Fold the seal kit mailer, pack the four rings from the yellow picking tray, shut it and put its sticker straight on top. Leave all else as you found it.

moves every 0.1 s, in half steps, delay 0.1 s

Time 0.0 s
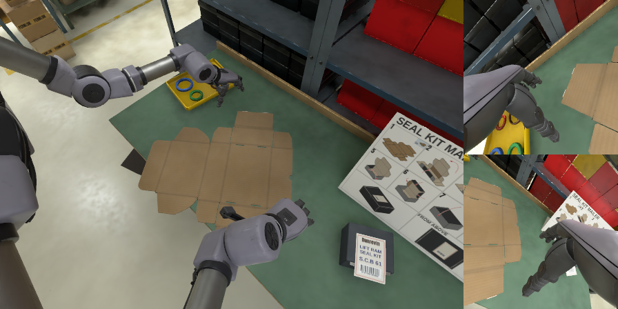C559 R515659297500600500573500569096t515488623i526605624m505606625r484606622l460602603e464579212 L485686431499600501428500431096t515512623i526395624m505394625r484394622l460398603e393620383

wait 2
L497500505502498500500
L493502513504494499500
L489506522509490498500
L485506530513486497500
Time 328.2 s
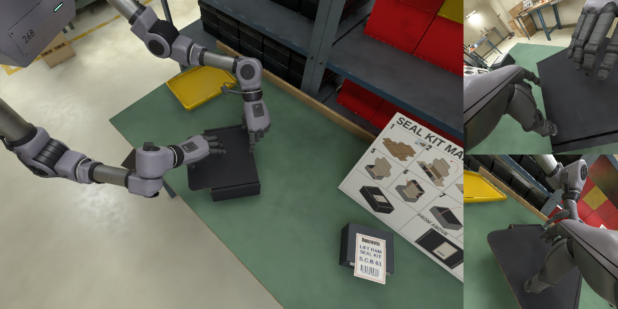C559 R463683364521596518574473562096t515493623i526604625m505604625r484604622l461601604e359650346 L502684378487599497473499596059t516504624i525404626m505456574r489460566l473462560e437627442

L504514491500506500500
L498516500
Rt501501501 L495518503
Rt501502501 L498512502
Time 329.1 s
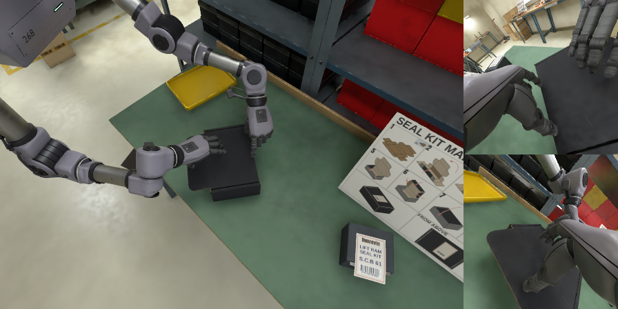C559 R463683364521596518574473562096t516493624i526604625m505604625r484604622l461601604e359650346 L503686376487599498476499597059t516505624i525404626m505456574r489460566l473462560e439624441

hold
Lt497497500
Rt500501500
R500506500502502498500 Lt497496501
R505518495508512490500t499501500
R508532490514516481500 Lt497496501
R508538491517510477500
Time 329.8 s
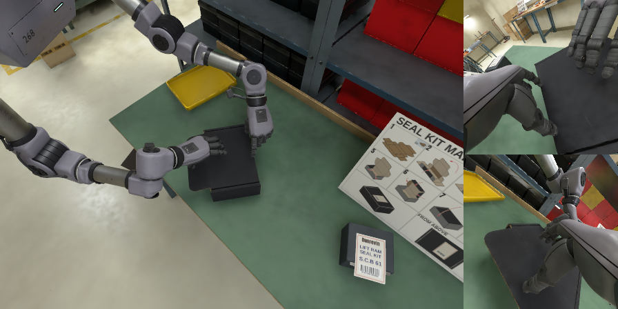C559 R464685363526594520576467557096t517492623i526604625m505604625r484604622l461601604e356650347 L503686376486599498476499597059t516504624i525404626m505456574r489460566l473462560e439624441

R509534494518504475500
R505530497515502477500 Lt497496500
R495526497510502484500 Lt496496500
R480518496t498502501 Li500501500
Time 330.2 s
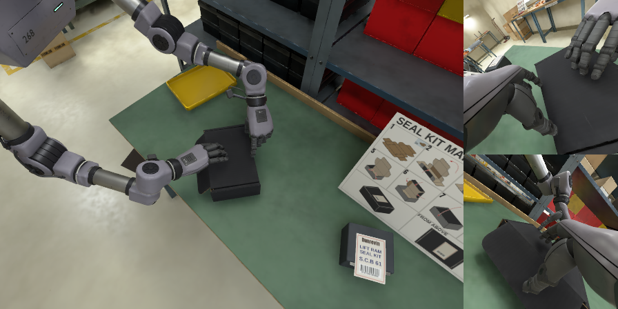C559 R465690362541587529571450549096t517491623i526604625m505604625r484604622l461601604e354651349 L503686376486599498476499597059t516504624i525404626m505456574r489460566l473462560e439624441

R468512495 Lt496495500
R460506496498500500500t498502500
R468500497498500502500t498501500 Li500501501
R498494502
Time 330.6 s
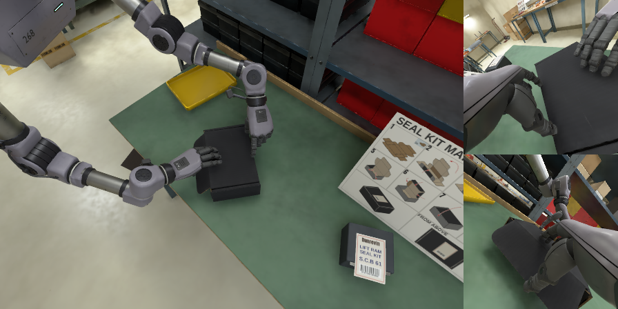C559 R460692361542586529571449549096t515493624i526604625m505604625r484604622l461601604e348651348 L503686376486599498476499597059t515504624i525404625m505456574r489460566l473462560e439624441

R525488505t500497500 Lt496495501
R536482506t501496500 Lt497495501
R536478504503500497500 Li500502500
R536478506 Lt501495501
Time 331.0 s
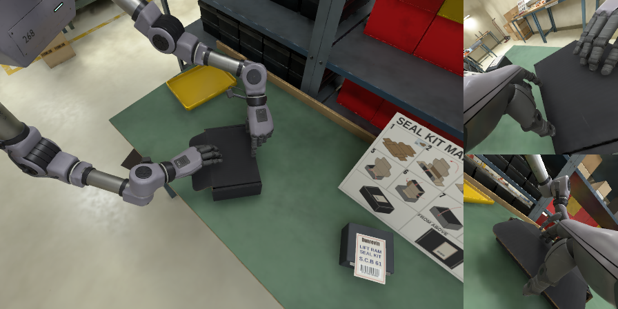C559 R462690362541586529571450549096t515486622i526604625m505604625r484604622l461601604e350651348 L503686376487599497476499597059t511503624i525403626m505456574r489460566l473462560e439624441

R534474505503500497500t499508502 L489512502t504495501
R528468504503500495500t499510503 Lt507496501i500503500
R520466502504498493500t499512503 L487514501t508497501
R516464501506498491500t498511503 Lt509497501i500504500
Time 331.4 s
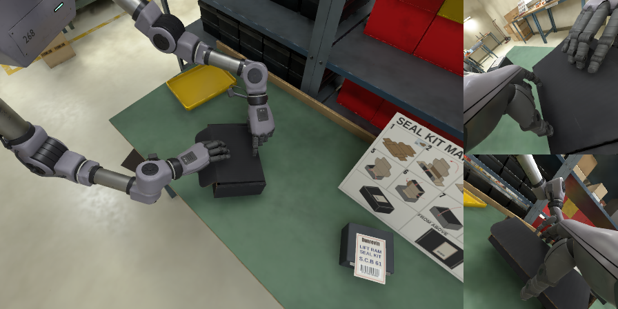C559 R469684362544584531569446548096t517485622i526604625m505604625r484604622l461601604e356651348 L504685377488599497476500597058t509502624i525403625m505456574r489460566l473462560e439624441

R518464502506500491500t498511503 L485516503t509497502
R526474503506500491500t497510502 Lt510497501i500504501
R530484504504500491500 Lt510497501
R520492502503500495500t497507501 Lt511497501i500505502
